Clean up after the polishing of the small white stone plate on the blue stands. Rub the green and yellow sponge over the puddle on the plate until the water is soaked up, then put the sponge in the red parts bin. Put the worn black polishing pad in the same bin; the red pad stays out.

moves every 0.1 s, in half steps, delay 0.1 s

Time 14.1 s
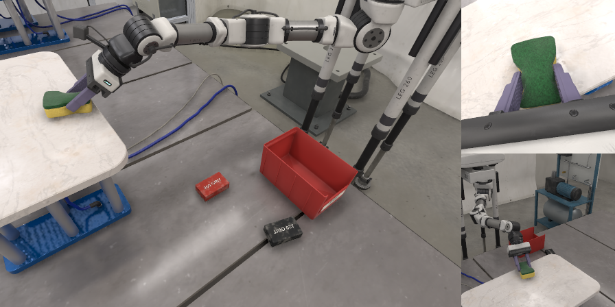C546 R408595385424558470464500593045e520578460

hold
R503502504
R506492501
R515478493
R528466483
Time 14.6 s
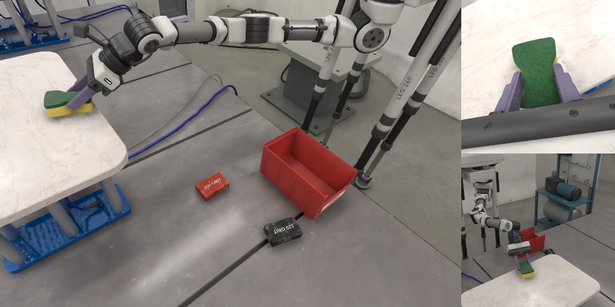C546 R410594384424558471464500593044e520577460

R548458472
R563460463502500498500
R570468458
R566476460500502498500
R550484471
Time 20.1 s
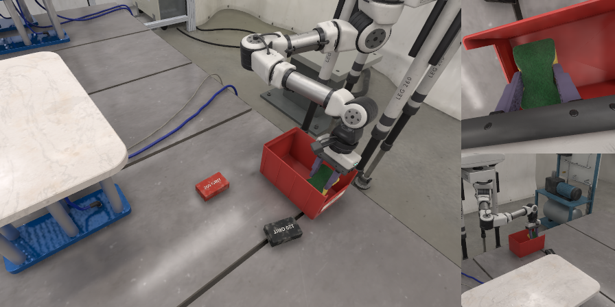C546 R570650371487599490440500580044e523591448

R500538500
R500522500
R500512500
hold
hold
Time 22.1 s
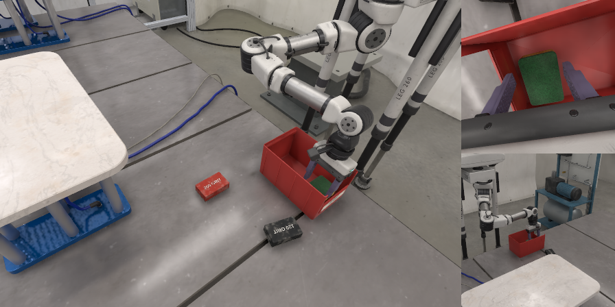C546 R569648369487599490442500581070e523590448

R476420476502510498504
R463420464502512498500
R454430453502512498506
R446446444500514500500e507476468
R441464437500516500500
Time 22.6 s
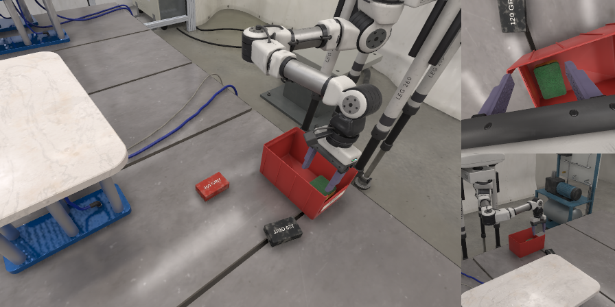C546 R560631361488599492449500586076e523582444

R439490437500516498500
R441514441500514498503
R449540448500512500500
R456560455500510500500
R466566465500508500500
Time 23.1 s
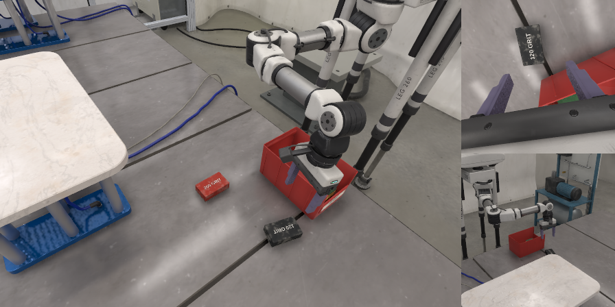C546 R546633345488599495461500592079e526581435

R473560474500508500500
R483544483
R490528488
R495512495
hold
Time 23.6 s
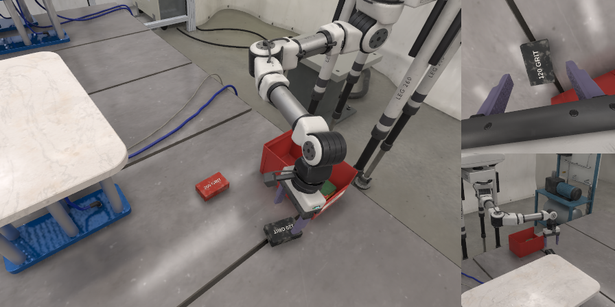C546 R540644340488599496465500594079e528587431

R500502500
R502502500500502500500
hold
hold
R500508500
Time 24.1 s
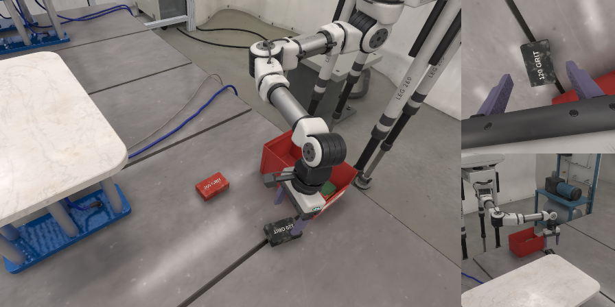C546 R540645340488599496466500594079e528587431

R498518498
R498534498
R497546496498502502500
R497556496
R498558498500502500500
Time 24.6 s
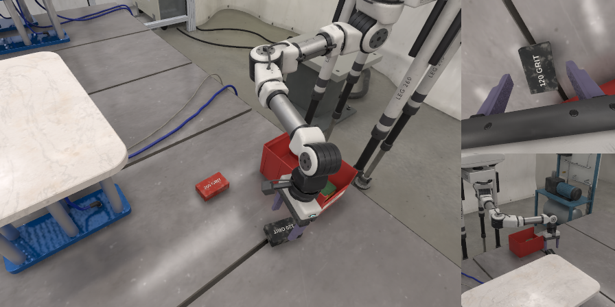C546 R540654339487599495466500594079e529591430

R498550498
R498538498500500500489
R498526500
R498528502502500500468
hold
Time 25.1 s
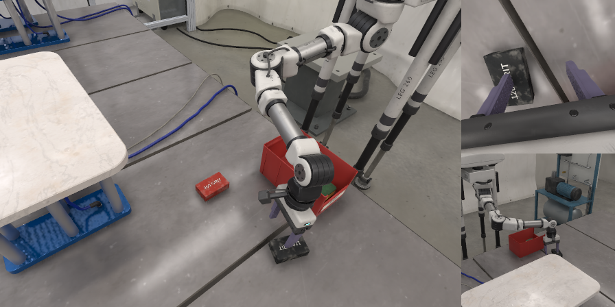C546 R540660338488599493467503594073e530594430

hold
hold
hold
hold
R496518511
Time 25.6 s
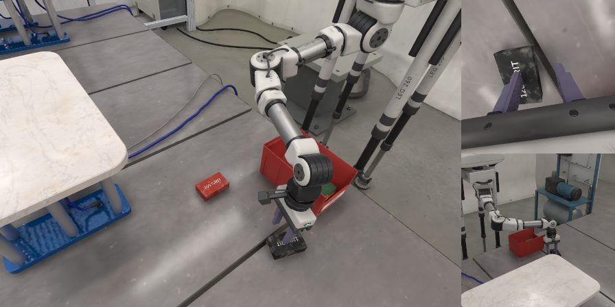C546 R540660338488599492467504594048e530595431

R495508509509500503506
R498488500
R502470488507502503525
R504458473502506502500
R506462464502508500524
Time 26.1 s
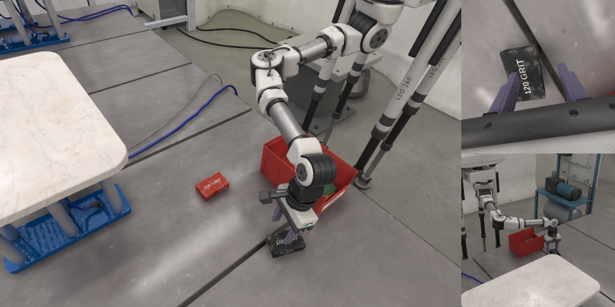C546 R540656337487599495468501595064e530593429

R505474467
R504486475500504502500
R502494488
hold
hold
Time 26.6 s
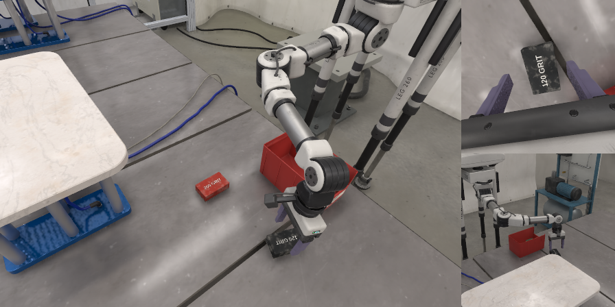C546 R541651330486599496472500596080e533589422

hold
R498508502
R499518504
R497532505
R496542503
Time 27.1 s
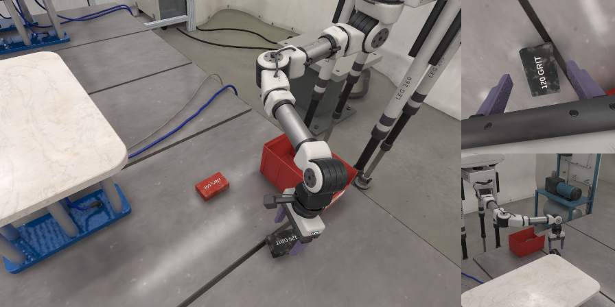C546 R540655331486599496472500596080e533591422

R498546500
R498540500500500500488
R498528500
R500516500
R500506500
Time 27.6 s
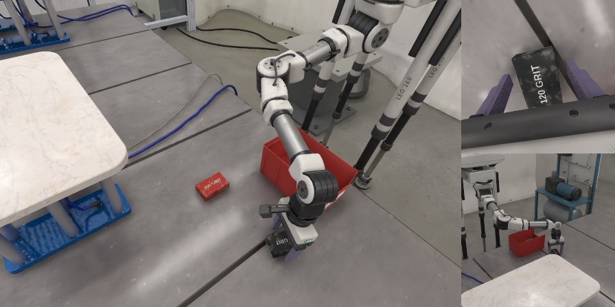C546 R540663331487599496472500596080e534595422

R500502500
R500500500500500500479
hold
hold
hold
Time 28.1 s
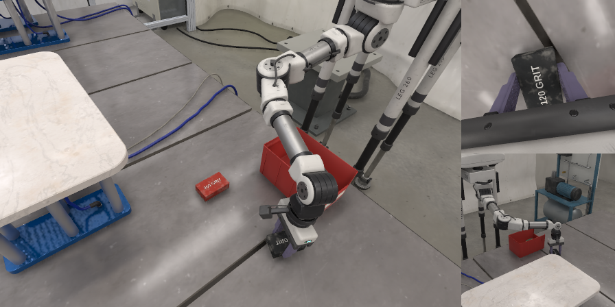C546 R540664331487599496472500596054e534595422

R500500500500500500492
hold
hold
R500490502500498500500
R501478504e497498505
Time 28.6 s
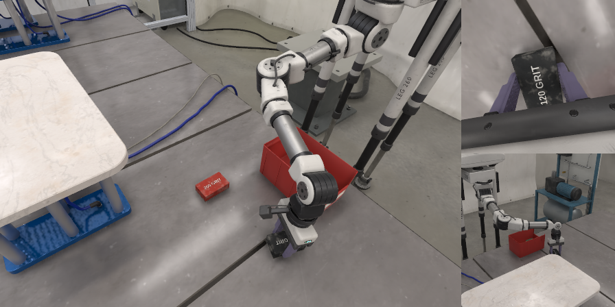C546 R540664331487599496472500596054e534595422

R501456508500496500500
R502440512500496498500
R505416515500494500500
R507402519500492500500
R507398529502490500500
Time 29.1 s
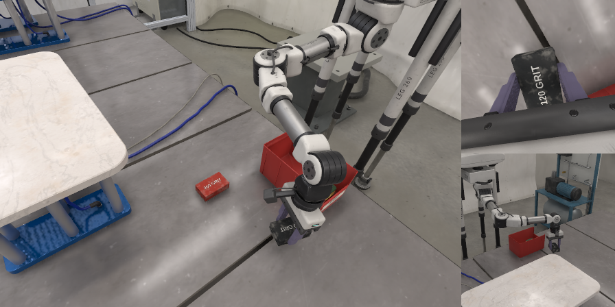C546 R541648334487599495467500595054e531590425

R511404539502488498500
R515416554502488500500
R520428568500486500500
R524442583500484500500
R526454595502482500500
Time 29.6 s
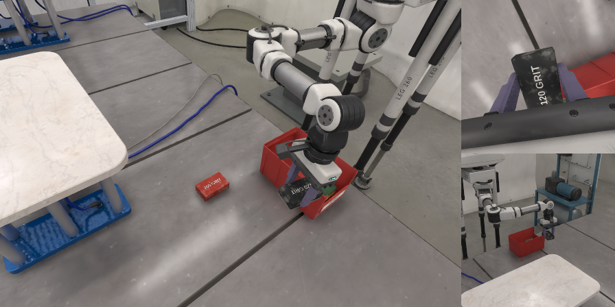C546 R545624350487599493456501590054e524577439

R529470603502482500500
R529480603502484498500
R529498601502486498500e488476587
R528512597502486500500
R524522583502490500500
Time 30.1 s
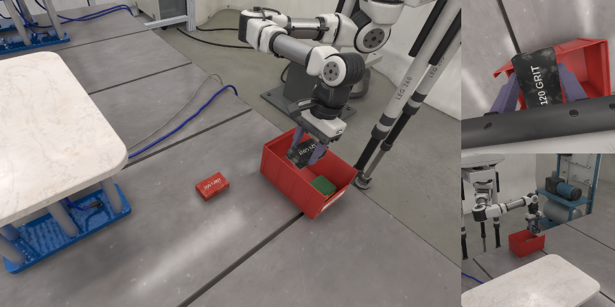C546 R553621376488599492443500582054e520573461

R519526566500492498500
R514522544
R509514527
R504508512502498500500
hold
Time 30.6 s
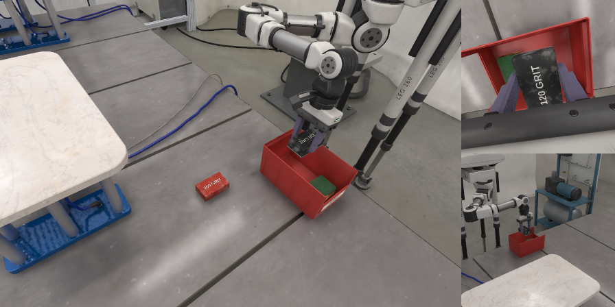C546 R556625387489599491440500580054e520576471

hold
hold
R500508502
R498518502
R496536503
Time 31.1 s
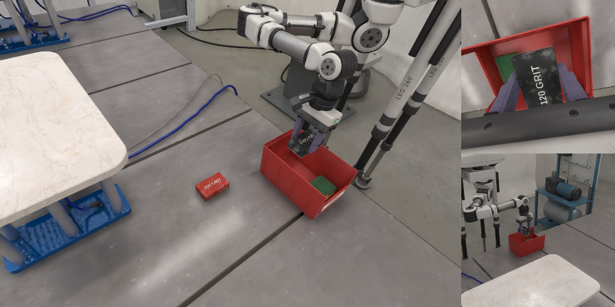C546 R556627387489599492439500580054e520577471

R496552501
R498570500
R500578500
R500582500
R500582500
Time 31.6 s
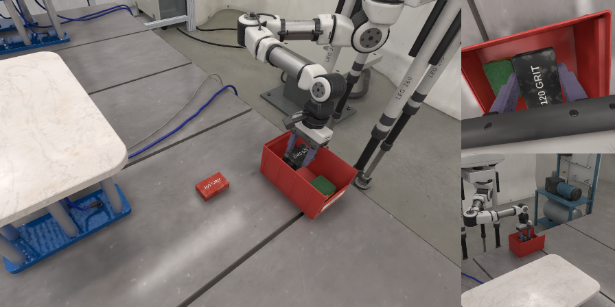C546 R555643387489599492439500580054e521583472

R500578500
R500568500
R500552500e506532501
R500538500
R502522500
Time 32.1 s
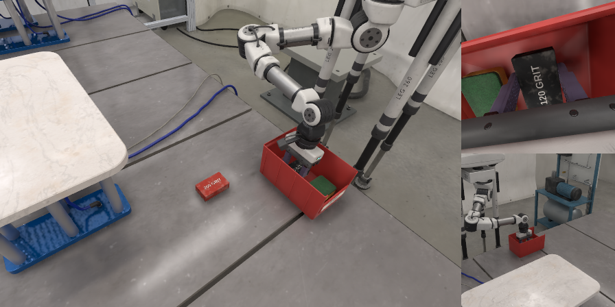C546 R555661387489599492439500579054e522594473

R500512500
hold
hold
hold
R500500500500498500514
